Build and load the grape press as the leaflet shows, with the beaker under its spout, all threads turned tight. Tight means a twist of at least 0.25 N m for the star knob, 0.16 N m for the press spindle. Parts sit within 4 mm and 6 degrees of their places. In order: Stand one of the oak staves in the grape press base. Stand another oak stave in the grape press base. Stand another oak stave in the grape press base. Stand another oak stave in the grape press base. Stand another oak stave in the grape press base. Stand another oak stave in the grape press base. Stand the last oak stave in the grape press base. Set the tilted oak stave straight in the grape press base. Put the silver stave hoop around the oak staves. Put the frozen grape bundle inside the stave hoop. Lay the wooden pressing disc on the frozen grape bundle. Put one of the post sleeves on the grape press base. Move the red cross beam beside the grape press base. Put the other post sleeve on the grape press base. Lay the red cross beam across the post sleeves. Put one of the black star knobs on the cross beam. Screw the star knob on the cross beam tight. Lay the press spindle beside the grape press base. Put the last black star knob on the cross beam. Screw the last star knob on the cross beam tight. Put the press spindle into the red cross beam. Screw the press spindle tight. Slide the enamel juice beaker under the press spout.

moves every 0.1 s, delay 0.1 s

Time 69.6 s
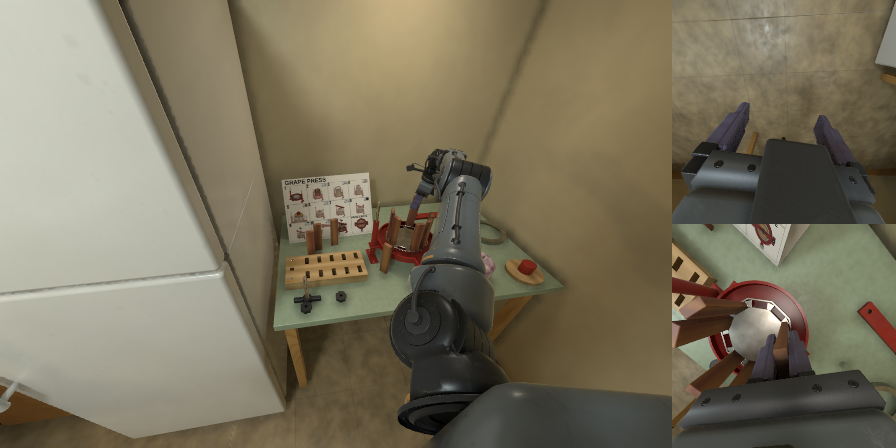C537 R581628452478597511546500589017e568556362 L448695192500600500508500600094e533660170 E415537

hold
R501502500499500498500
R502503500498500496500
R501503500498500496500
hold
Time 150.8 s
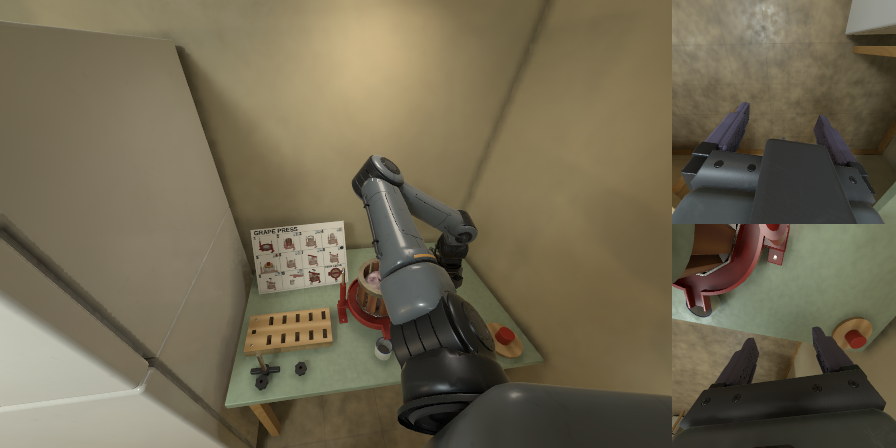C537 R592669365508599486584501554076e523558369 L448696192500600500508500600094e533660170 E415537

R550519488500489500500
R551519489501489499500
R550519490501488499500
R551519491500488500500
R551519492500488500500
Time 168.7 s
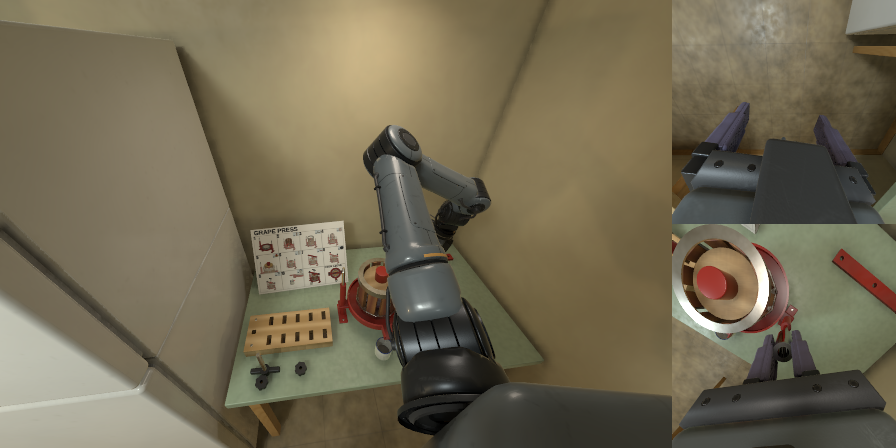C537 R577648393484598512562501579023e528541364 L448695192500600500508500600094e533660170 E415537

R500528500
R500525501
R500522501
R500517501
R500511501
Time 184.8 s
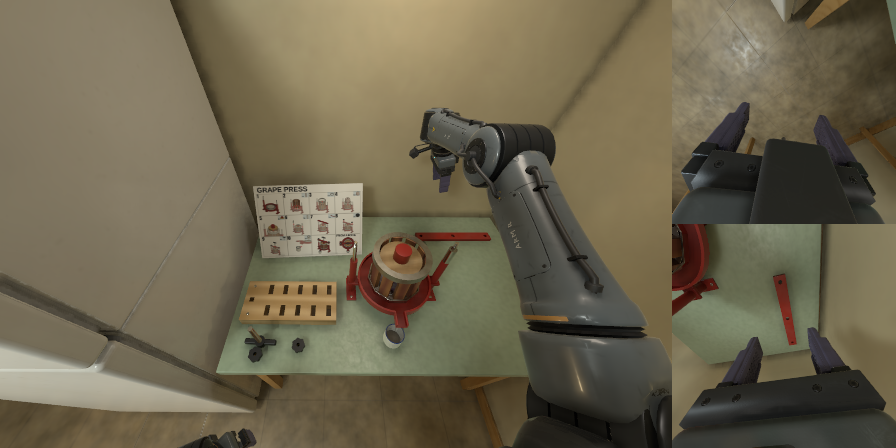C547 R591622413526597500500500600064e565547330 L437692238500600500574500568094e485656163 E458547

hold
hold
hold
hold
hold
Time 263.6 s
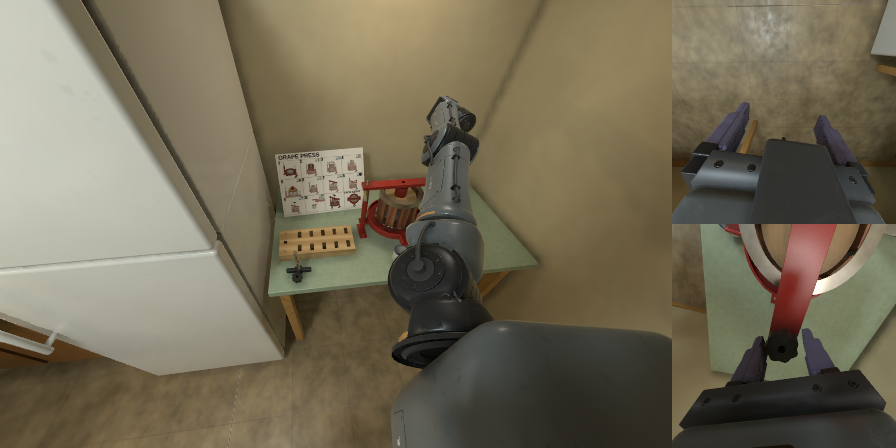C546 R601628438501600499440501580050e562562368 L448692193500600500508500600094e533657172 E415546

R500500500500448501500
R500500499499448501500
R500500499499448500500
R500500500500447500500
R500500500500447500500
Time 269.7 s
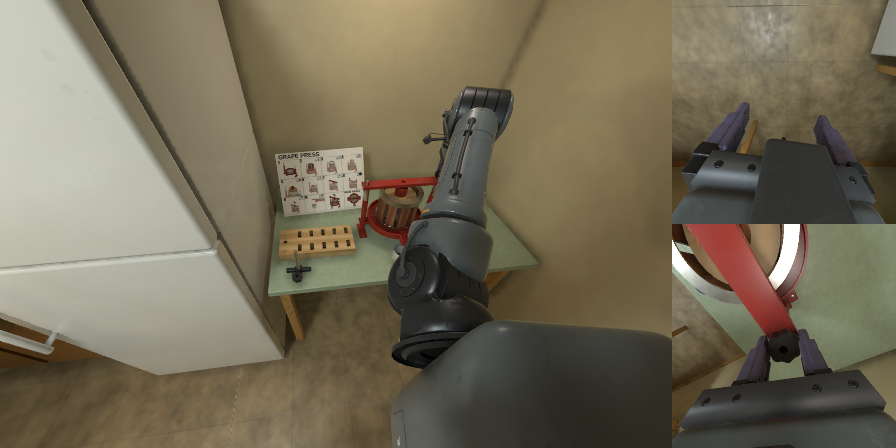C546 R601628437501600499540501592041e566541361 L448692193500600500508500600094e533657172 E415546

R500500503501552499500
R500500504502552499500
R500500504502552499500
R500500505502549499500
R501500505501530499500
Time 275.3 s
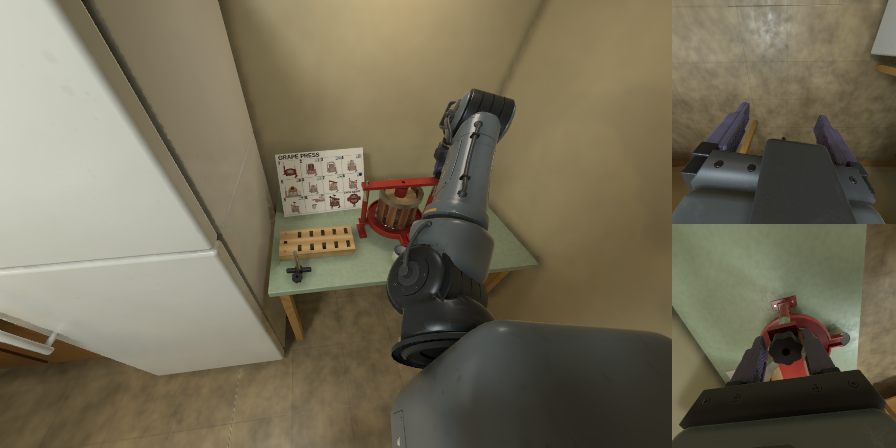C546 R601629438501600499507499400050e567543361 L448692193500600500508500600094e533657172 E415546

R501500500500497500500
R500500500500478500500
R500500500500458501500
R500500500500449501500
R501500500500448500500
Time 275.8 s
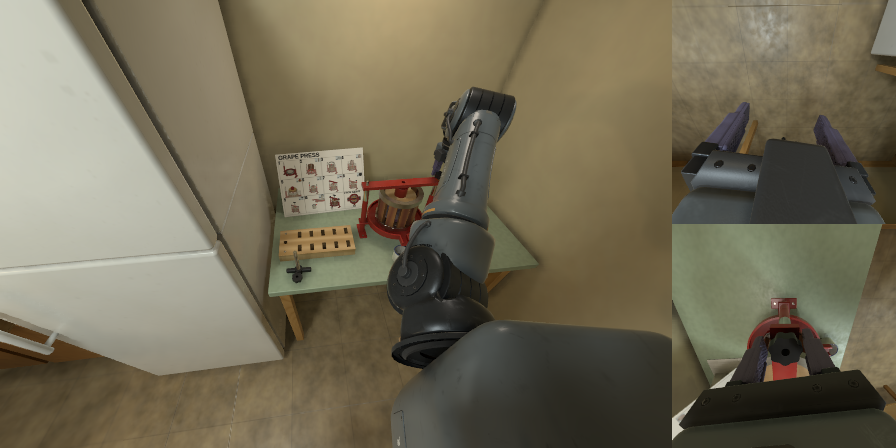C546 R601629438501600500539499408050e566542361 L448692193500600500508500600094e533657171 E415546

R500500500499448500500
R499500500499448500500
R500500500500448501500
R500500500500448501500
R500500500499448501500
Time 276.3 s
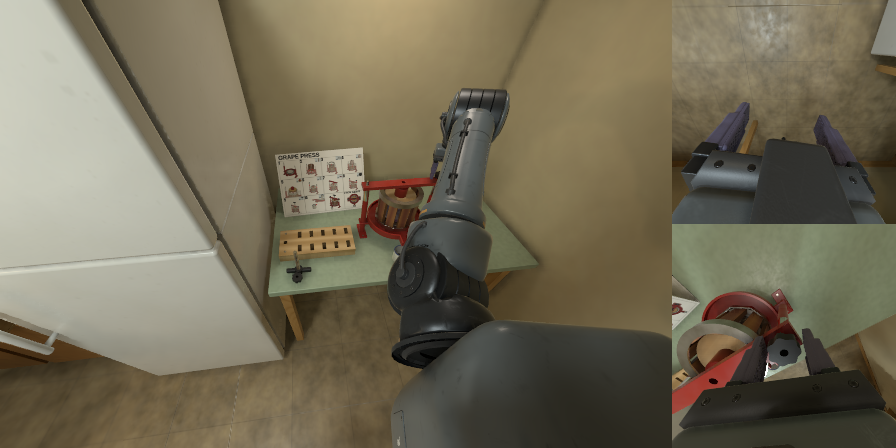C546 R601629438501600500598499483050e565542361 L448692193500600500508500600094e533657171 E415546

R500500500499448500500
R500500500500448501500e499501500
R500500500500448501500e501497498
R500500500500448501500
R500500500499447500500e500500500
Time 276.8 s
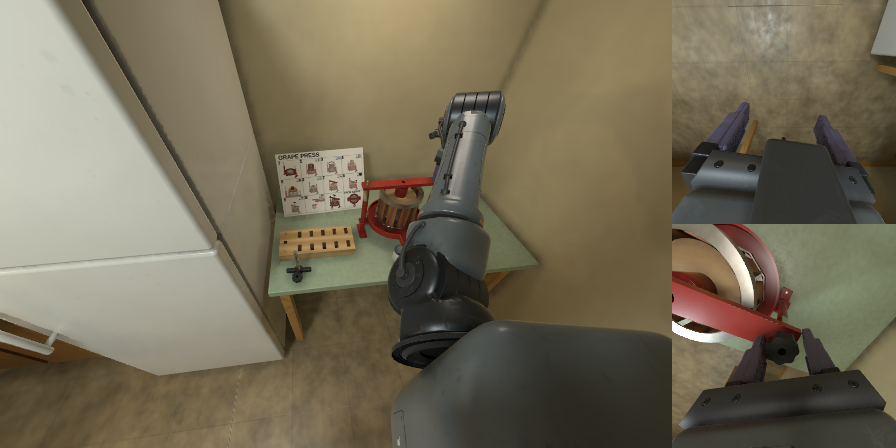C546 R601628438501600500568500573050e564543362 L448692193500600500508500600094e533657172 E415546

R500500500499447500500
R500500500499447501500e500499499
R500500500500448501500
R500500500500448501500e499500500
R500500500499447500500
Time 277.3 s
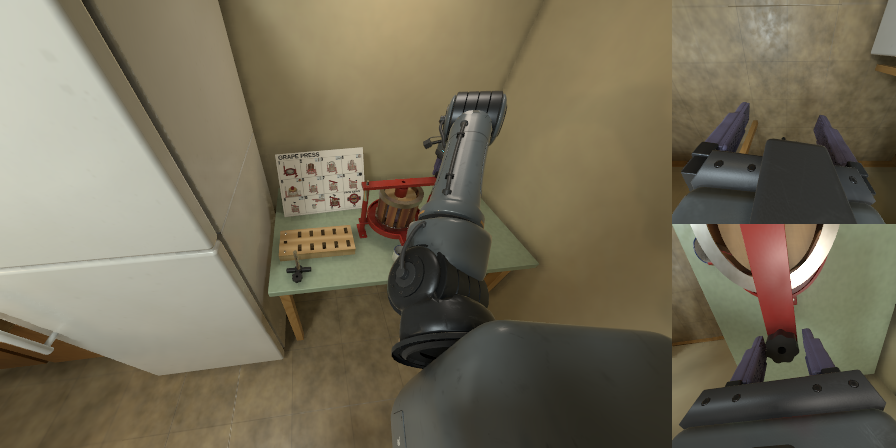C546 R601628438501600500475500597050e565543362 L448692193500600500508500600094e533657172 E415546

R500500500499447500500e499504502
R500500500500448500500
R500500499500452501500
R500500499499470500500
R500500500499489500500
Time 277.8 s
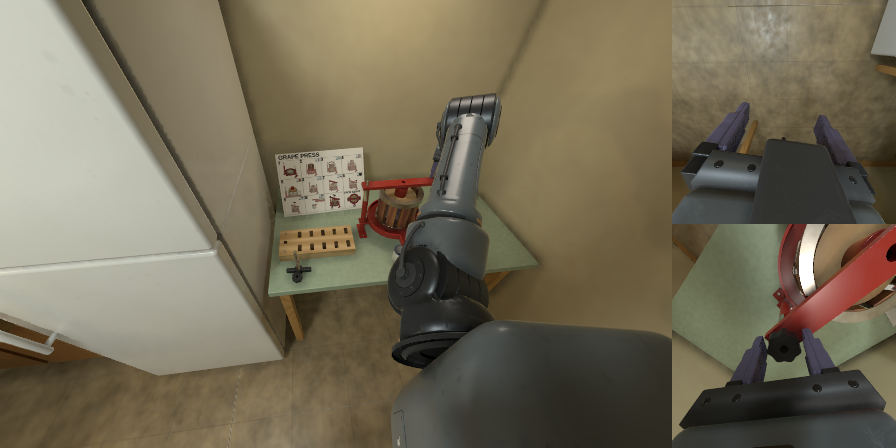C546 R601628438501600500406501534050e564545363 L448692193500600500508500600094e533657172 E415546

hold
R500500500500501500485
hold
hold
hold
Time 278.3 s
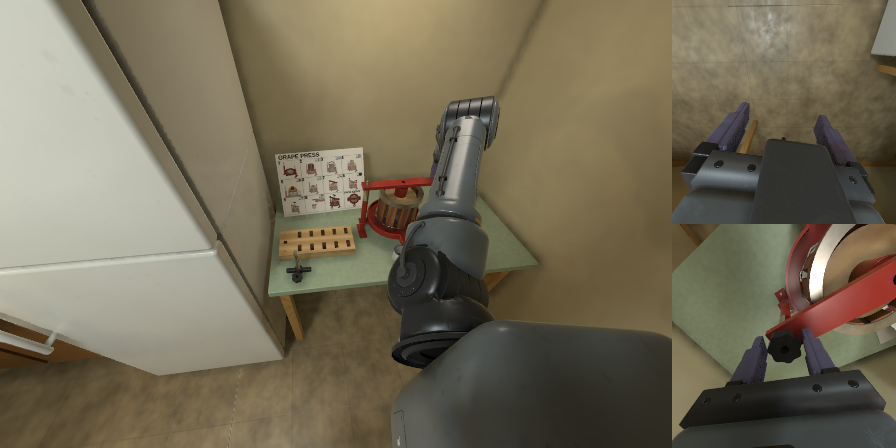C546 R601629438501600499403501525048e565546363 L448692193500600500508500600094e533657172 E415546

hold
hold
R501500500500500500493
R501500500500500500504
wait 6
R501500500501522500500
R501500500501544499500
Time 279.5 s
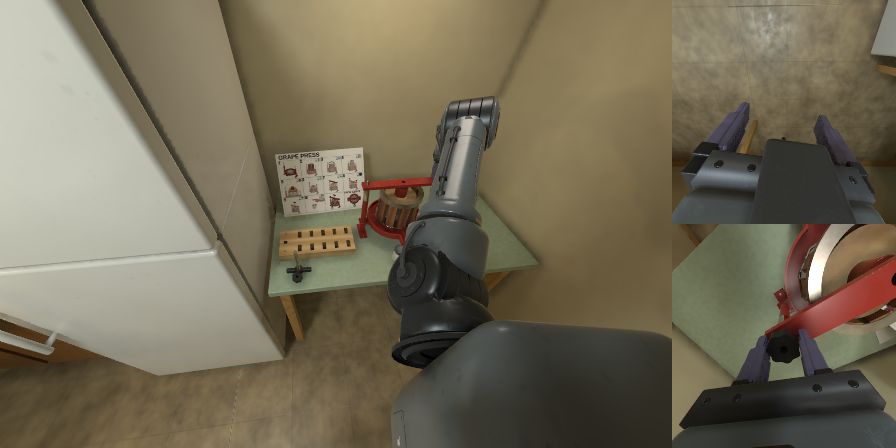C546 R601629438501600499407501537041e564545363 L448692193500600500508500600094e533657172 E415546

R501500500501552499500
R501500500501553500500
R501500501501553499500
R500500501501552499500
R500500501501552499500
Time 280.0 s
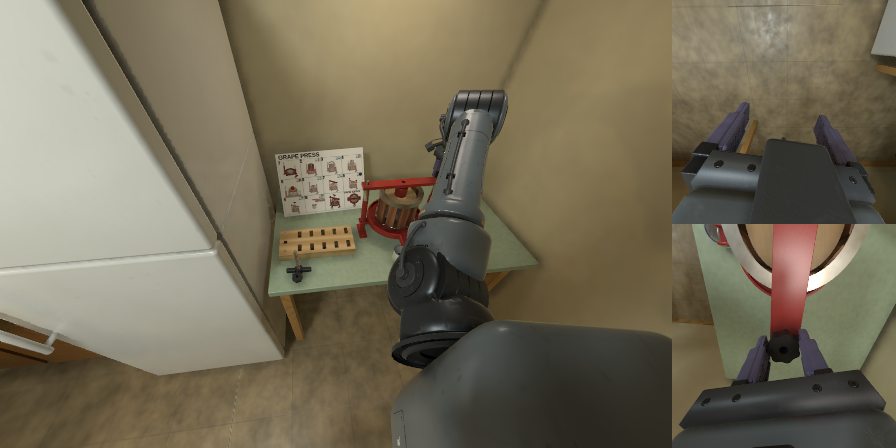C546 R601629438501600499471501596041e565542362 L448692193500600500508500600094e533657172 E415546

R500500502501552500500
R500500502501552500500
R500500503501553499500
R500500503501553499500
R500500504501552499500
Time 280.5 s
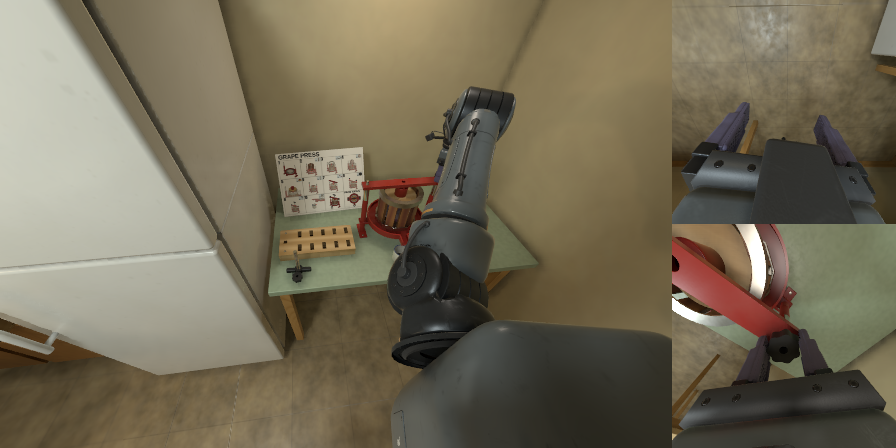C546 R601629437500600499565501576041e566542361 L448692193500600500508500600094e533657172 E415546

R500500504502552499500
R501500504502548498500
R501500504501530498500
R501500504501511499500
hold
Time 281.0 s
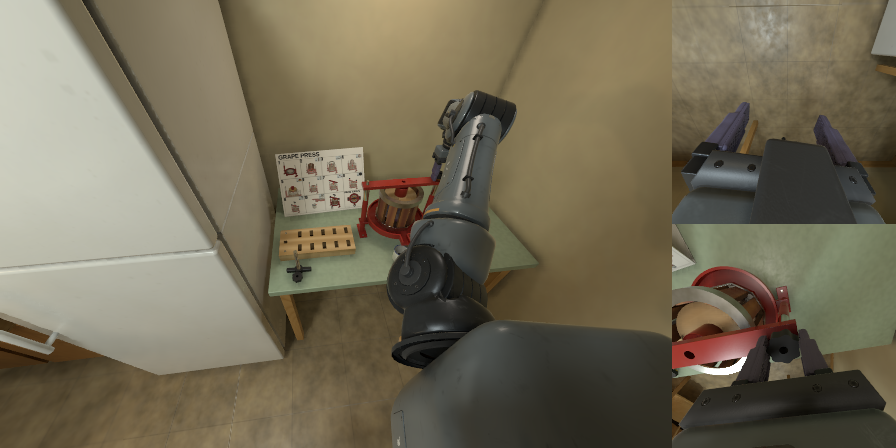C546 R601629437500600499600500509041e568544361 L448692193500600500508500600094e534657172 E415546

hold
R501500505501521499500e501510503
R502500505501543498500e500515505
R502500505501551498500e498516506
R502500505501552498500e497517507
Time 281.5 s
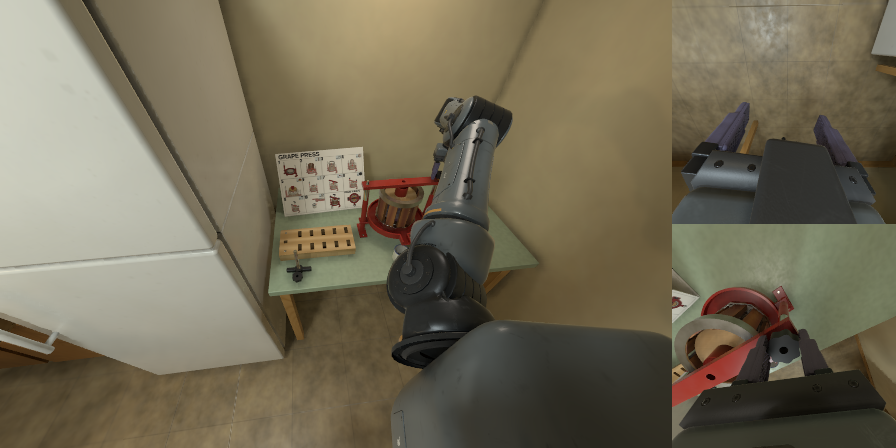C546 R601629437500600499594500467041e568547362 L448692193500600500508500600094e534657172 E415546

R502500505501552498500e495519508
R503500504501552498500e493522509
R503499504501552498500
R503499504501552498500
R503499504501552498500
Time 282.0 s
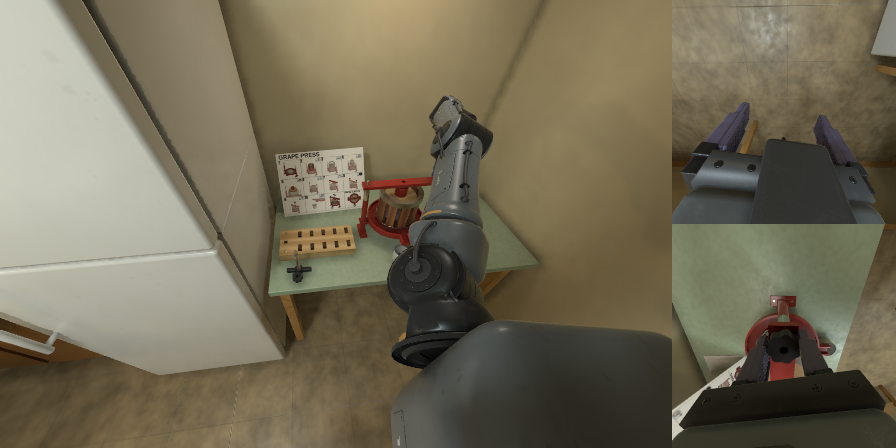C546 R600629437500600499523499403041e565557366 L448692193500600500508500600094e534657172 E415546

R503499503501552498500
R503499503500552498500
R503499503500553499500e499502501
R503499503501552499500e502497499
R503499502501552499500e501499499
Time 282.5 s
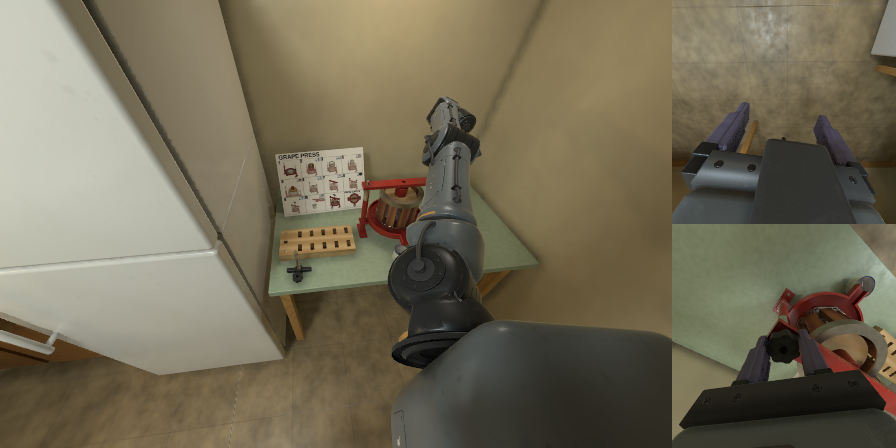C546 R601629437500600499430499428041e563562368 L448692193500600500508500600094e534657172 E415546

R503499502501552499500e501501500
R502499502501552498500e499500500
R502499502500553498500e499500501
R502499502500553499500e499501501
R502499502501552499500e499501500
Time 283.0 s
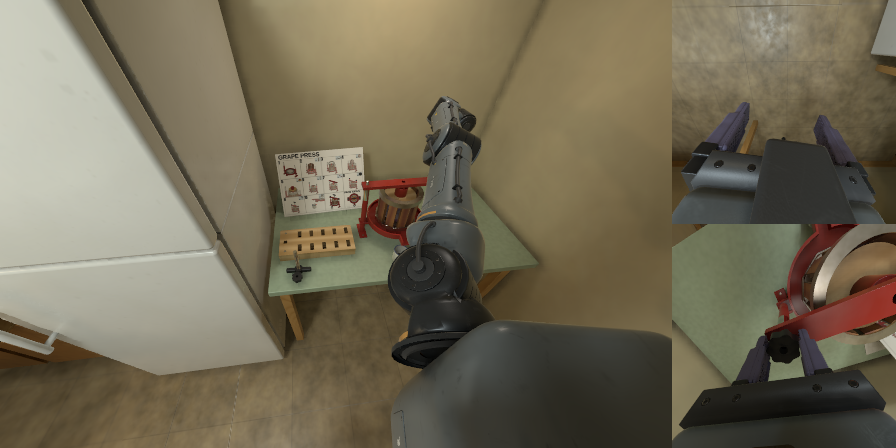C546 R601629437500600499402500520041e563562368 L448692193500600500508500600094e533657172 E415546

R501499502501552498500
R501499502500552499500
R501499502500549499510
R500499502500530499509
R500499502500510499500
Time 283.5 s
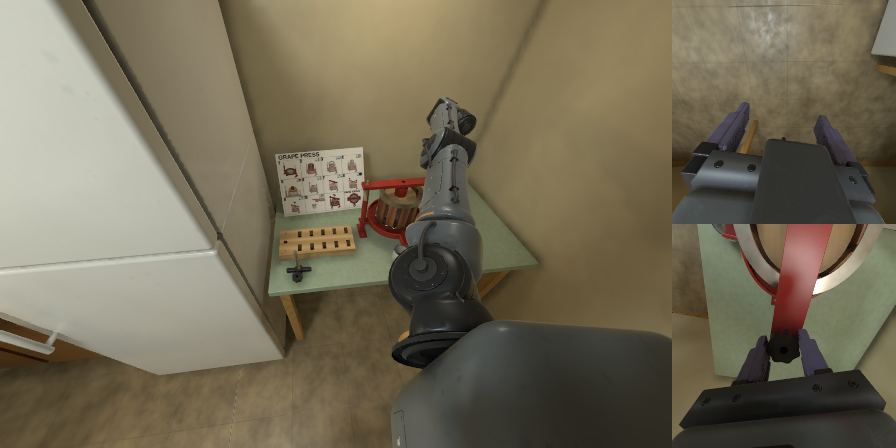C546 R601629437500600500457501590041e562564368 L448692193500600500508500600094e534657172 E415546

R500499502500501499500
hold
hold
hold
hold
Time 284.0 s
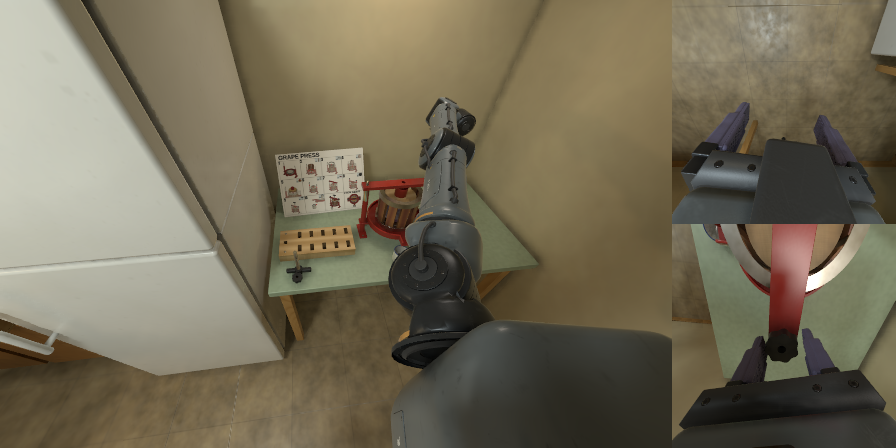C546 R601629438501600500461501592050e561565369 L448692193500600500508500600094e533657172 E415546

hold
R500500500500478500500
R500500500500456500500
R501500500500448500500
R500500500499447500500
R500500500499447500500
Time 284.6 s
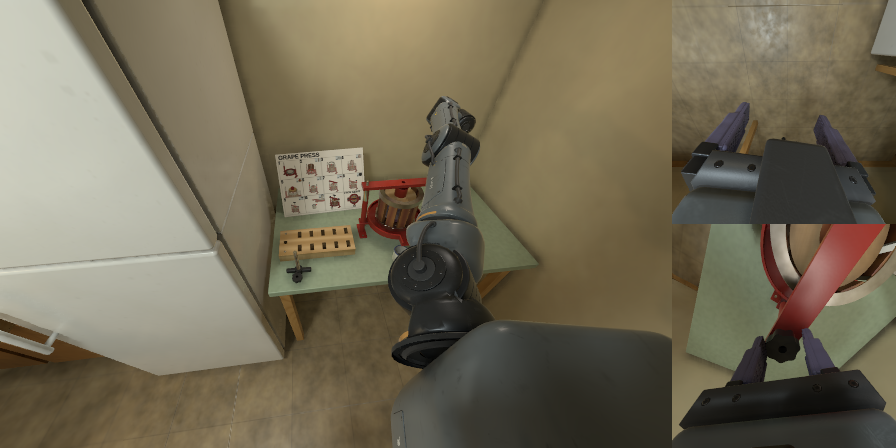C546 R601629438501600500420501560050e563562368 L448692193500600500508500600094e533657171 E415546

R500500500499448501500
R500500500500448501500
R500500500500447500500
R500499500500447500500
R500500500499448500500
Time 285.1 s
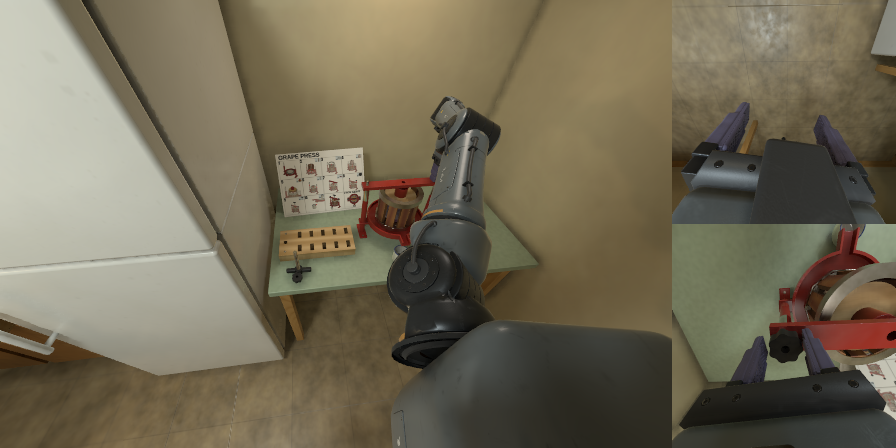C546 R601629438501600500411501455050e567550363 L448692193500600500508500600094e533657172 E415546

R500500500499448501500
R500500500500448501500
R500500500500448500500
R501500500500452500500
R500500500500470501500
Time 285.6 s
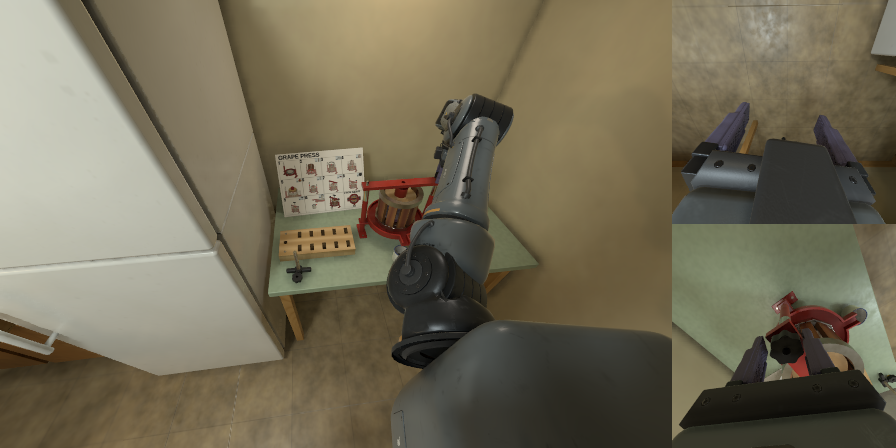C546 R601629438501600499480500402050e567545362 L448692193500600500508500600094e533657172 E415546

hold
R500500500500499500500
hold
R500500500500497500500
R500500500500478500500
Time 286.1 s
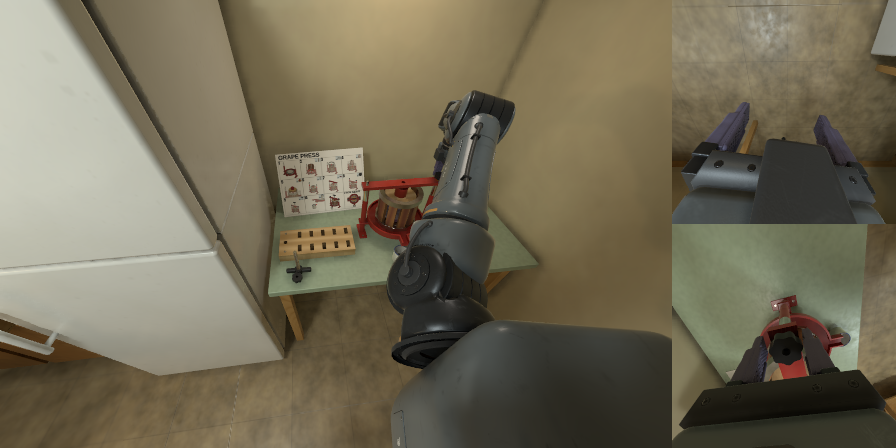C546 R601629438501600499507499400050e567544361 L448692193500600500508500600094e533657171 E415546

R501500500500458500500
R501500500500450500500
R500500499500448501500
R500499500499447501500
R500500500499448500500
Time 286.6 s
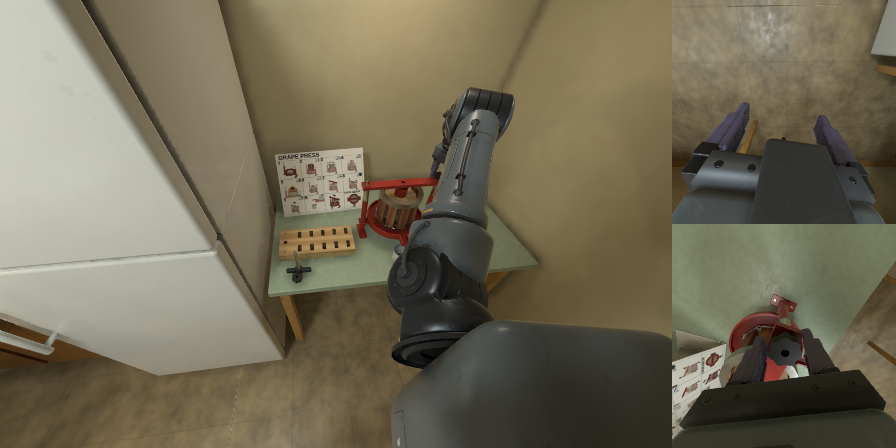C546 R601629438501600500571499430050e566542361 L448692193500600500508500600094e533657171 E415546

R500500500500448500500
R500500500500448501500
R500500500500448501500
R500500500500448501500
R500500500499448500500e500502501
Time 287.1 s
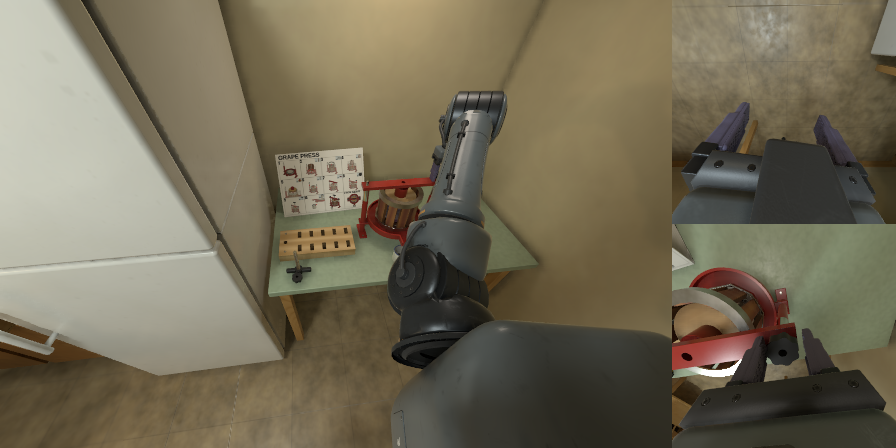C546 R601629438501600500597499522050e564543362 L448692193500600500508500600094e533657171 E415546

R500501500499448500500
R500500500500448501500e501499499
R500500500500448501500
R500499500499448501500e500499499
R500500500499447500500
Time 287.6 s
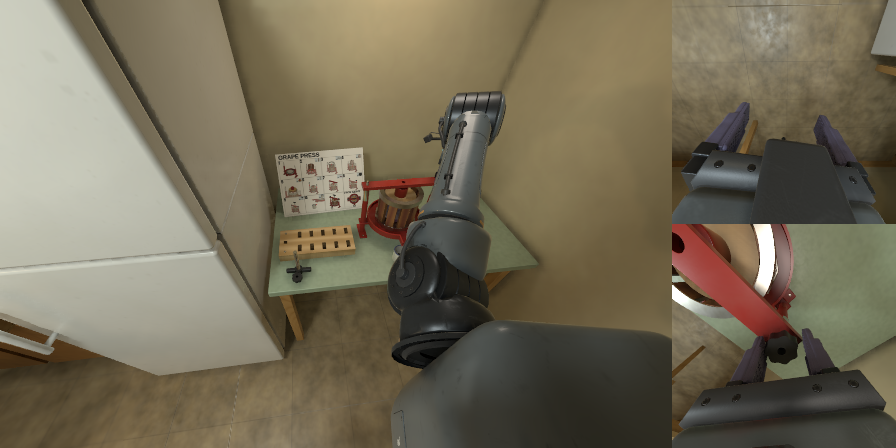C546 R601629438501600500534500594050e564543362 L448692193500600500508500600094e533657172 E415546

R499500500500447500500e499499500
R500500499499447500500
R500500500499448501500e501502500
R500500500499448501500
R500500500500448500500
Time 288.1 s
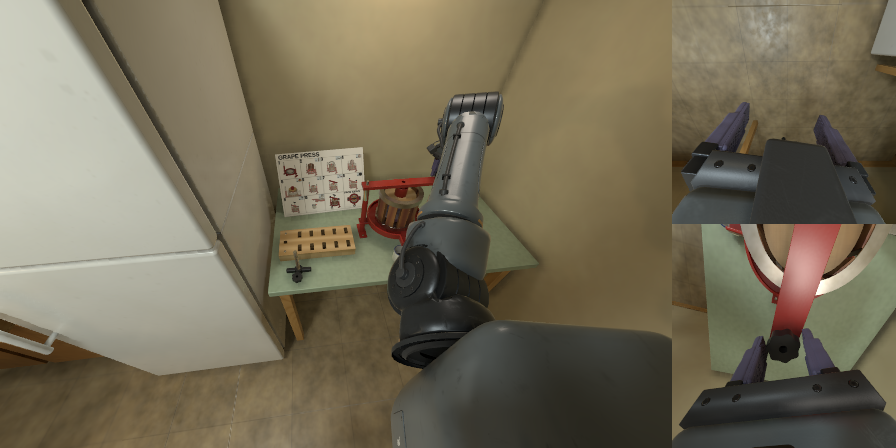C546 R601629438501600499439501579050e564544362 L448692193500600500508500600094e533657172 E415546

R500500500500451500500
R500500500499470501500
R500500500499490500500
R500500500500499500500
R500500500500500500486
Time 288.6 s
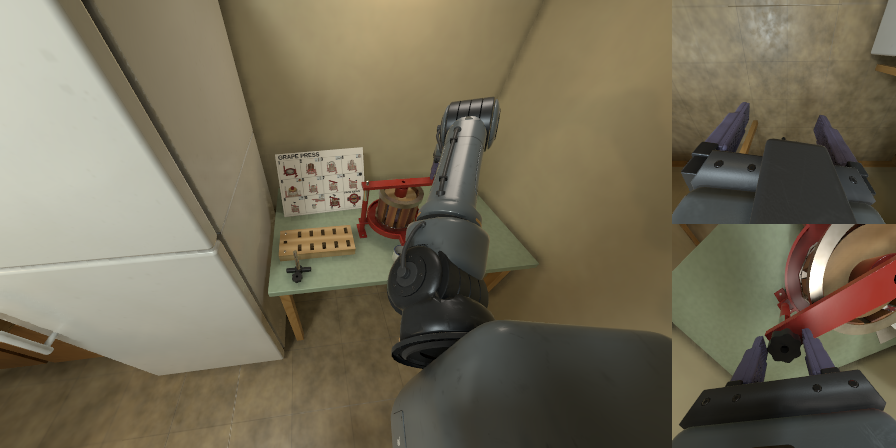C546 R601629438501600499403501524050e565546363 L448692193500600500508500600094e533657172 E415546

hold
hold
hold
hold
hold
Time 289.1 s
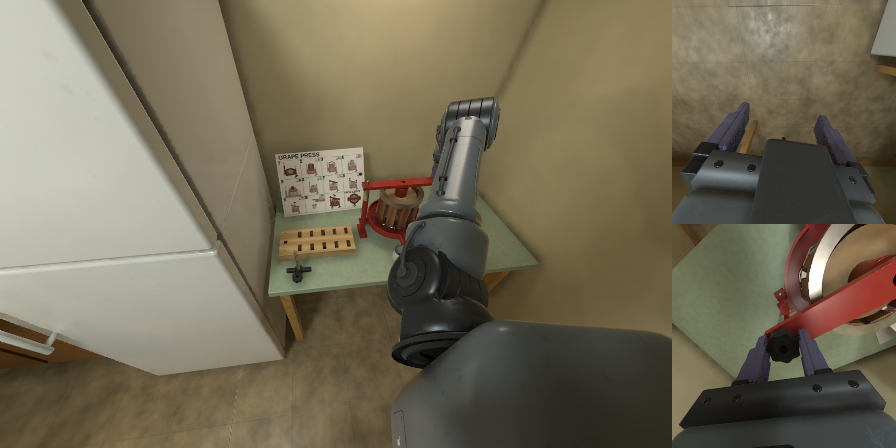C546 R601629438501600499403501524041e565546363 L448692193500600500508500600094e533657172 E415546

R501500499500501500493
R501500499500501500504
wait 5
R501500500501522500500
R501500500501545499500
R501500500501553499500
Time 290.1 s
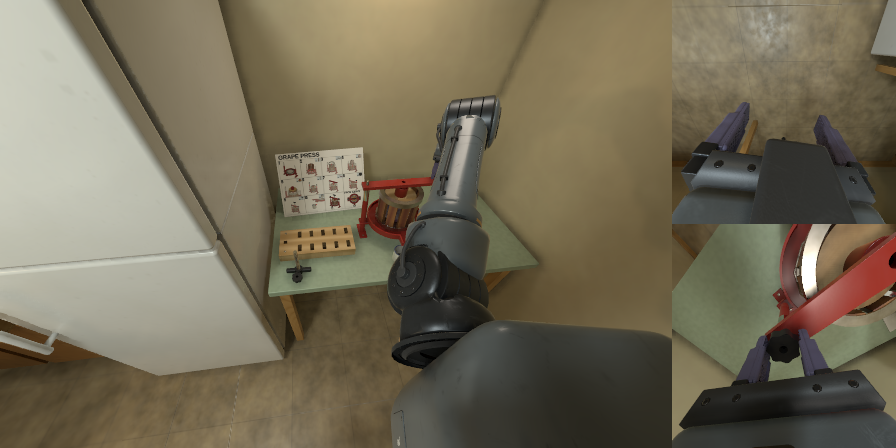C546 R601629438501600500411501546041e565546363 L448692193500600500508500600094e533657172 E415546

R501500500501554499500
R500500500500554499500
R500500501500553499500
R500500501501553499500
R500500502501553499500
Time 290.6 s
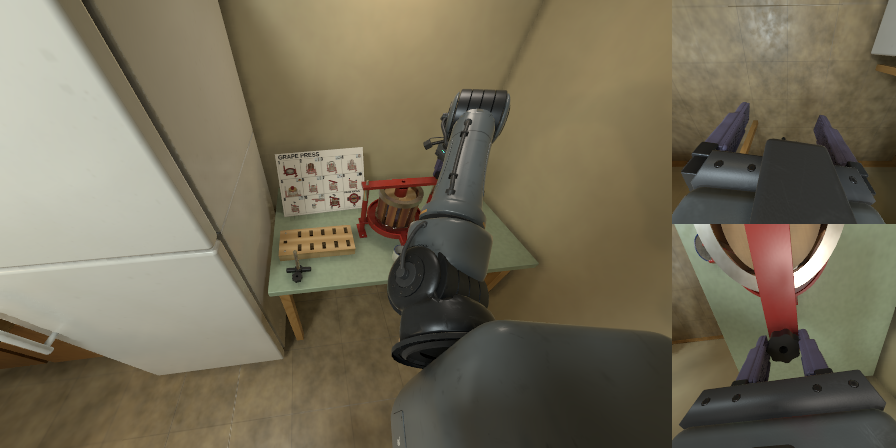C546 R601629437501600499493501600041e565542361 L448692193500600500508500600094e533657172 E415546

R500500502501553499500
R499500503501553499500
R500500503501553499500
R500500504501553499500
R500500504502553499500
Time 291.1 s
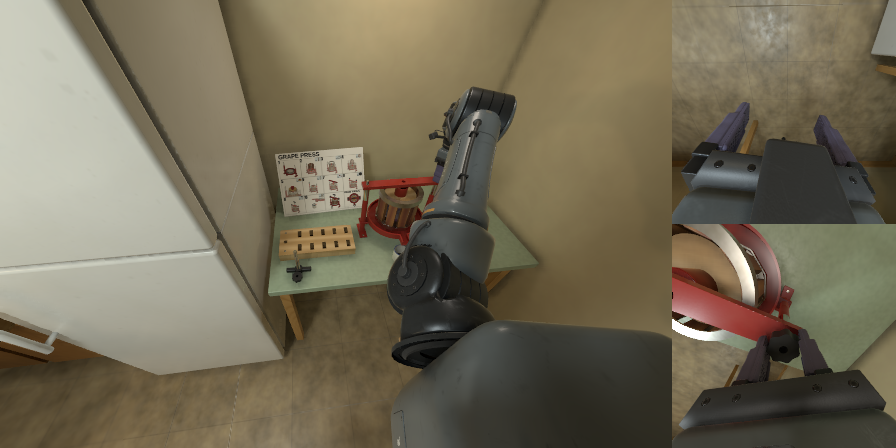C546 R601629437501600498581500558041e567542361 L448692193500600500508500600094e533657172 E415546

R500500505502549499500
R501500505501531499500
R501500505501511499500
hold
hold
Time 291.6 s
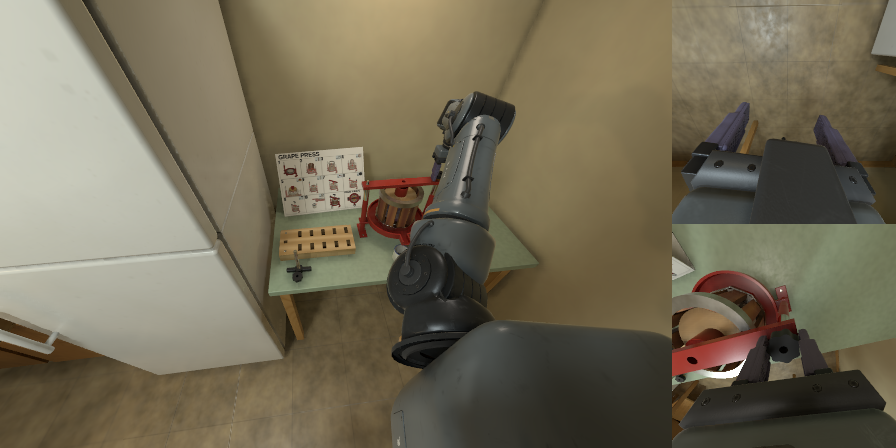C546 R601629437500600498600500503041e568545361 L448692193500600500508500600094e533657172 E415546

R502500505502521499500
R502500505502544498500
R502500505501552498500
R502500505501553499500e497520508
R502499505501553499500e495522509
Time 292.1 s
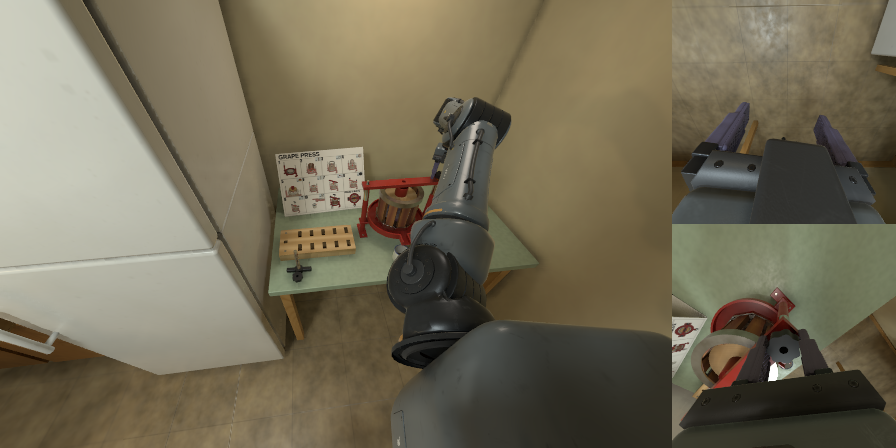C546 R601629437500600499583499444041e568548363 L448692193500600500508500600094e534657172 E415546

R503499505501553498500e493522509
R503499504501553498500e492520508
R503499504501554498500e490521508
R503499504501554498500e490519507
R503499503500551498500e492513505
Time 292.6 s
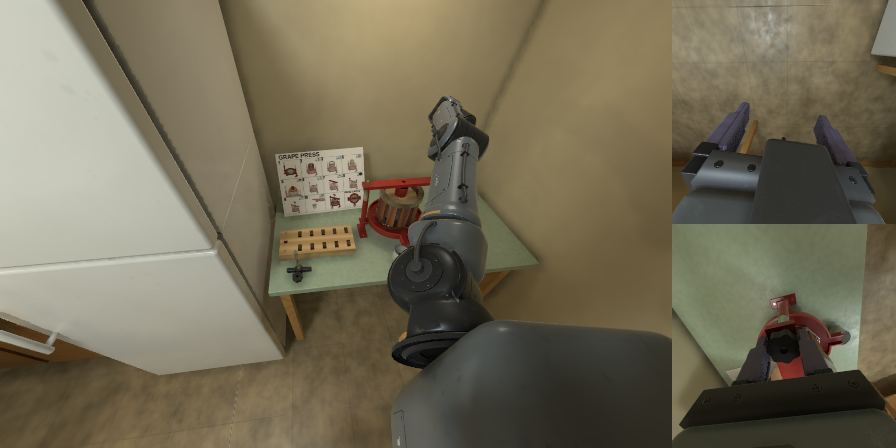C546 R600629437500600499495499400041e565558367 L448692193500600500508500600094e534657172 E415546

R503499503500541499500
R503499503501531499500
R503499502500527499500e499501500
R503499502500526499500e501497499
R503499502500526499500
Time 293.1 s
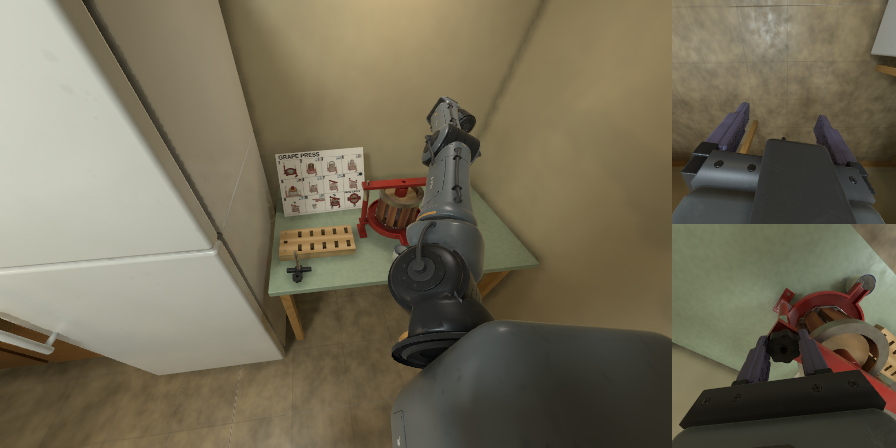C546 R601629437500600499433499426041e563562368 L448692193500600500508500600094e534657172 E415546

R503499502500526499500e500500500
R503499502500526499500
R503499501501524498500
R503499501501515498500
R502499501500505499500
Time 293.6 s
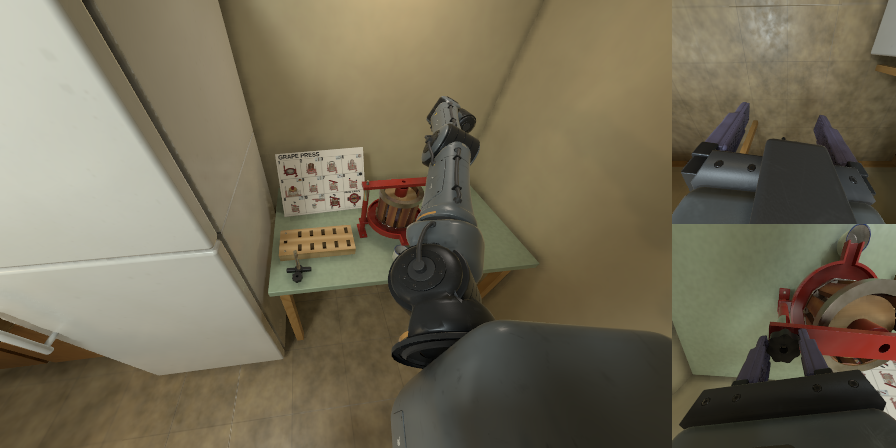C546 R601629437500600500407500464041e563563368 L448692193500600500508500600094e533657172 E415546

hold
hold
R502500501500509499500e503493498
R502500501500519499500
R502500501500522499500
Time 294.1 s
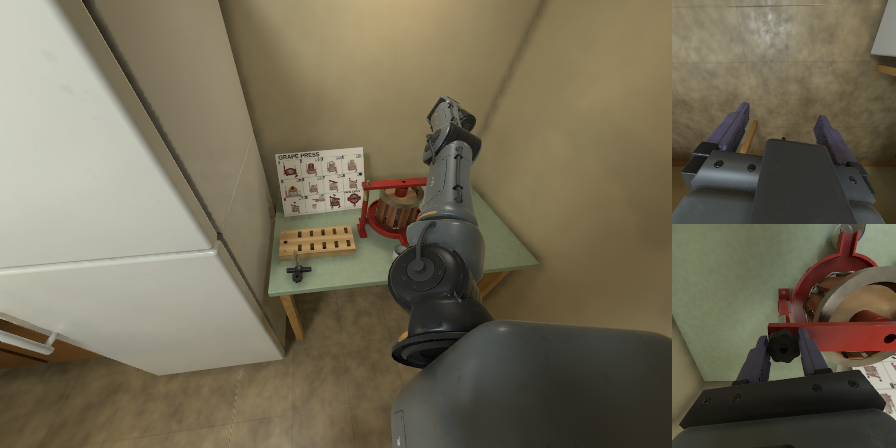C546 R601629438500600499403500476041e563562368 L448692193500600500508500600094e533657172 E415546

R502499501500522499500e499500500
R502499501501523499500
R502499501501523499500
R501499501500523499500e499501501
R501499501500522499500e501497500
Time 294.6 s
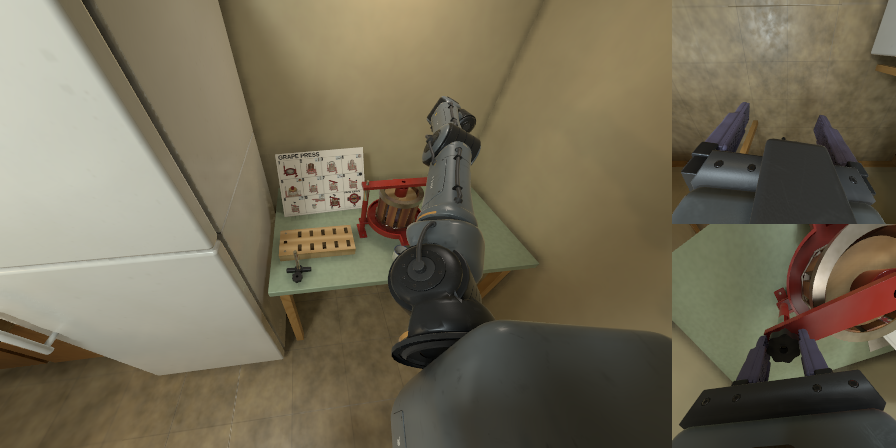C546 R601629438501600500402501518041e563562368 L448692193500600500508500600094e533657172 E415546

R501500501500514500500
hold
hold
hold
R501500501501510499500
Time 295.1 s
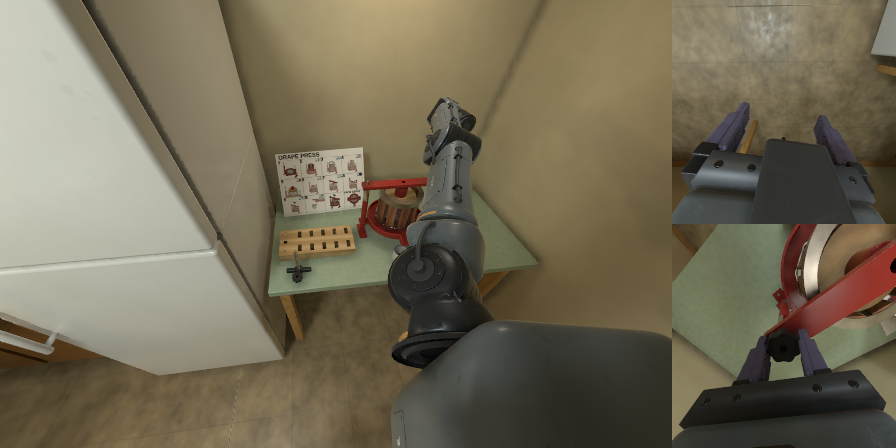C546 R601629438500600499406501533040e563562368 L448692193500600500508500600094e533657172 E415546

R501500501501520499500
R500500500500524499500e500499500
R500500500500525500500
R500500500500525500500
R500500500500524499500
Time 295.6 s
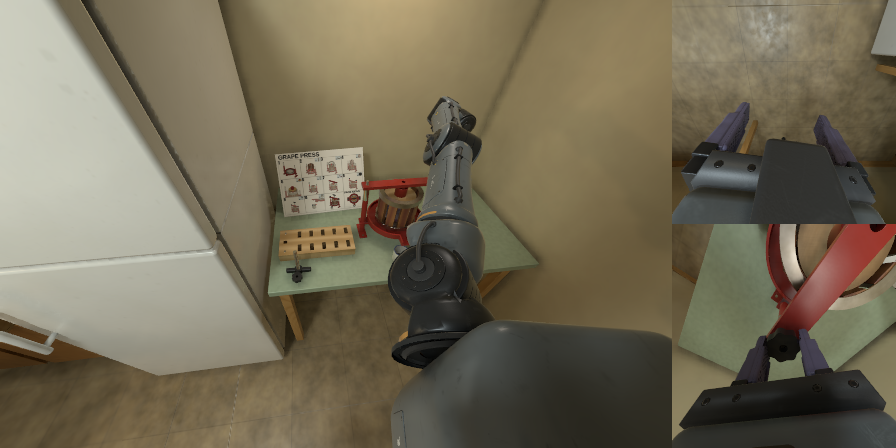C546 R601629438500600500424501564042e563562368 L448692193500600500508500600094e533657172 E415546

R499500500500524499500
R499500500500522500500
R498500500500514500500
hold
R498500501
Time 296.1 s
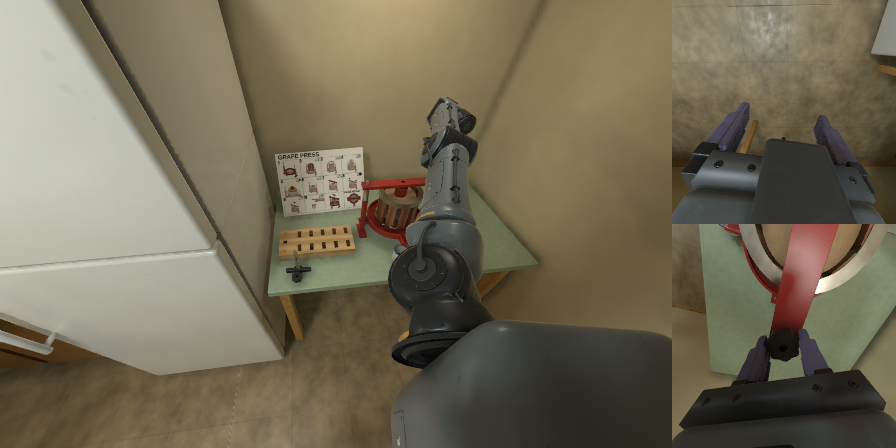C546 R602629438501600500449501586041e562564368 L448692193500600500508500600094e533657172 E415546

hold
hold
R498500501500501500515
hold
hold
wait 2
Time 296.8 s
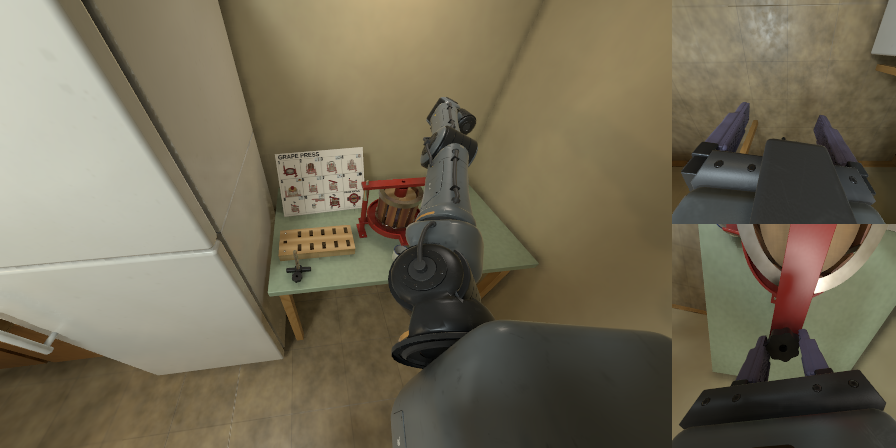C546 R601629438501600500450501586049e562564368 L448692193500600500508500600094e533657172 E415546

hold
R500497499
R498482499500498500500
R494468498499495500494e496480499
R488474495498489500500
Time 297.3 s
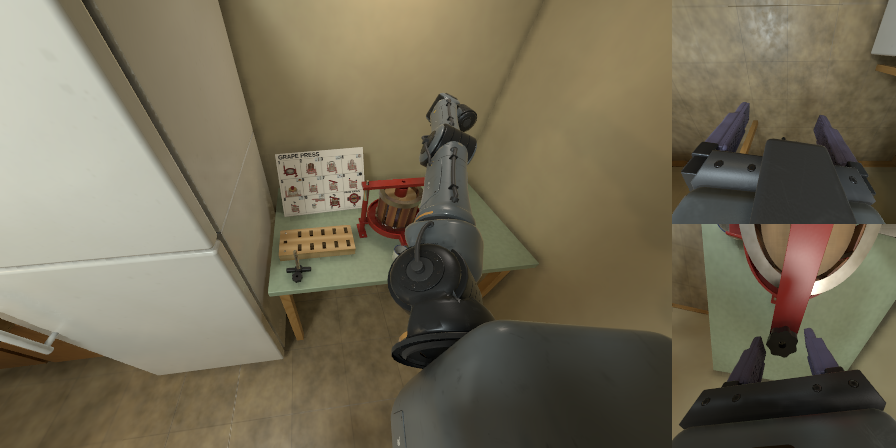C546 R600624438501600500448501586055e561563368 L448692193500600500508500600094e533657172 E415546

R482487491497484501500e495484499
R478497489496482501500e500480496
R478499489496481501500e507474491
R478499490497481501500e513472487
R478499491497481501500e511472486
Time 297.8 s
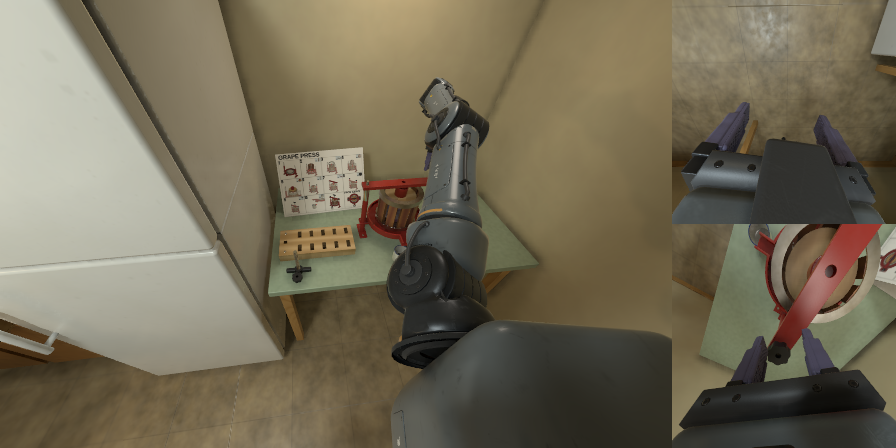C546 R590618433501600494424505565049e561551366 L448692193500600500508500600094e533657171 E415546

R478499490497481502500e506473488
R478500489496482502500e501476489
R478500490497482502500
R478500490497482502500
R479499490497482502500
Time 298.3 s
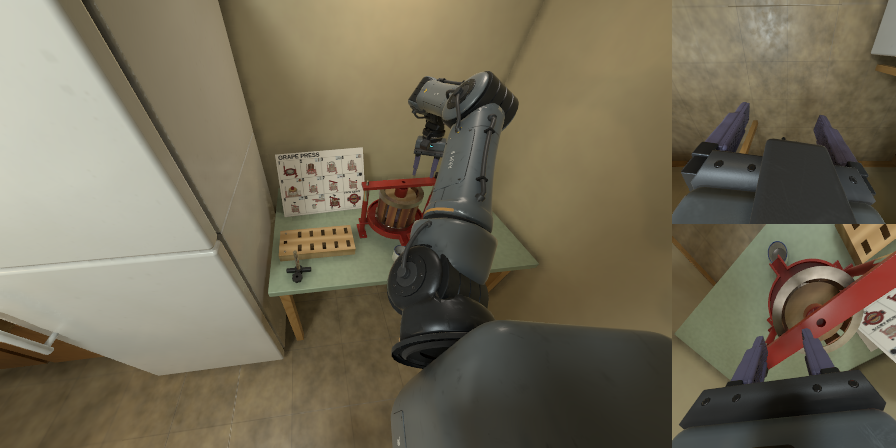C546 R578618427502599489406505534049e564537360 L448692193500600500508500600094e533657172 E415546

R478499491496481503500
R478499491496481503500
R478500490497482503500
R479500490497482503500
R479500490496482503500
